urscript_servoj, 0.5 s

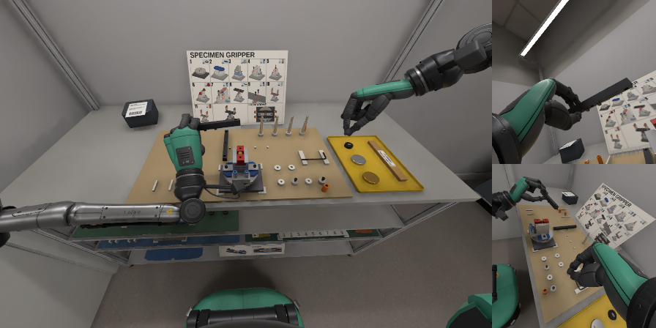R joints 124 77 -111 97 129 -67 -25, 476 -287 203, -23 24 -94, 71 71 1, 0, tips 9 46 123, 21 48 123, 6 44 69, -10 41 61, -21 40 55. L joints 73 45 -102 125 -54 -99 107, 520 110 193, 97 8 -23, -22 -13 -97, 10, tips 14 -33 124, 24 -58 125, 7 -59 125, -10 -43 56, -22 -42 50. Torso joints 228. Base. Head -3 40. Camera 147 -4 457, 67 -4 -74, -5 -100 1
servoj([2.1631, 1.3461, -1.9290, 1.6988, 2.2541, -1.1778, -0.4285]) # right
rq_move(255) # right
set_thumb([0.009, 0.046, 0.123]) # right
set_index([0.021, 0.048, 0.123]) # right
set_middle([0.006, 0.044, 0.069]) # right
set_ring([-0.010, 0.041, 0.061]) # right
set_little([-0.021, 0.040, 0.055]) # right
servoj([1.2803, 0.7888, -1.7790, 2.1736, -0.9493, -1.7230, 1.8722]) # left
rq_move(228) # left
set_thumb([0.014, -0.033, 0.124]) # left
set_index([0.024, -0.058, 0.125]) # left
set_middle([0.007, -0.059, 0.125]) # left
set_ring([-0.010, -0.043, 0.056]) # left
set_little([-0.022, -0.042, 0.050]) # left
set_torso([0.228])
set_base([0.000, 0.000, 0.0000])
set_head([-0.0517, 0.6956])

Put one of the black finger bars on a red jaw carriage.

servoj([2.2178, 1.3403, -1.9955, 1.6983, 2.2699, -1.1671, -0.4380]) # right
rq_move(254) # right
set_thumb([0.011, 0.046, 0.124]) # right
set_index([0.022, 0.048, 0.123]) # right
set_little([-0.021, 0.039, 0.056]) # right
servoj([1.1607, 0.6360, -1.8798, 2.0820, -1.3441, -1.7387, 1.7830]) # left
rq_move(255) # left
set_thumb([0.019, -0.057, 0.115]) # left
set_index([0.022, -0.046, 0.120]) # left
set_middle([0.006, -0.048, 0.119]) # left
